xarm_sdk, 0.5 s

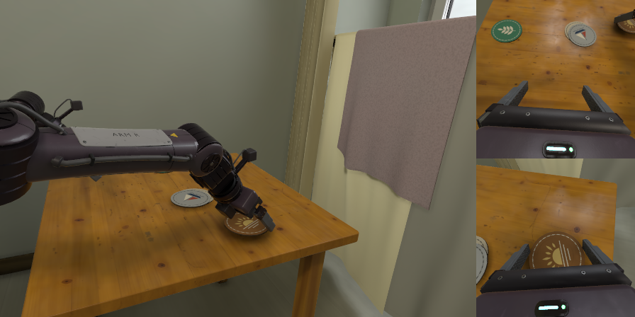R 801 -79 30, 63 23 -74, 34 -94 0, 107. L 474 202 90, 64 0 -77, 0 -100 0, 110. Camera 457 -642 384, 45 84 -30, 89 -45 6
right.set_servo_cartesian([801.2, -78.8, 29.9, -180.0, -42.2, 19.9])
right.set_gripper_position(828)
left.set_servo_cartesian([473.9, 202.4, 90.2, 179.9, -40.0, 0.1])
left.set_gripper_position(850)

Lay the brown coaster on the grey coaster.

right.set_servo_cartesian([767.8, 5.6, 76.4, -179.8, -42.0, 23.5])
right.set_gripper_position(793)
left.set_servo_cartesian([473.5, 202.4, 90.4, 180.0, -40.0, 0.1])
